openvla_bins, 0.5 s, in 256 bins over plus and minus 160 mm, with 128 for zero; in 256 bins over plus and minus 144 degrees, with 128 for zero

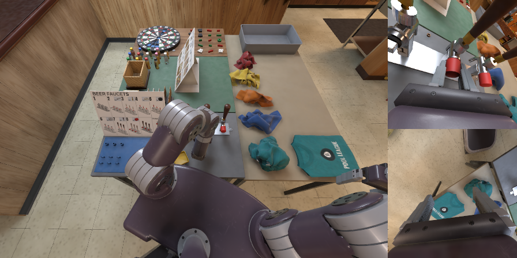R 553 196 535, 0 50 87, -91 -37 21, 94. L 71 5 973, 21 -52 83, 92 -18 -35, 32. Base. Head 25 60. Camera 922, 0 -50 -87

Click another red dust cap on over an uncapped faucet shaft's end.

128 129 128 128 128 128 255 128 124 130 128 128 128 73 128 128 128 128 128
